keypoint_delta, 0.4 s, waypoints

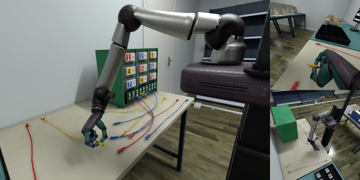R -154 367 424, 37 86 -35, -65 -4 -76, 2, tips 18 34 106, 19 57 108, 6 45 63, -10 43 56, -22 42 51. Base. Camera 418, -1 31 95, 100 3 0

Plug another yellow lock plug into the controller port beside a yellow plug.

R576481590447499455443499477t500503498i501495498m500499501r500501500l501500501 B500500500
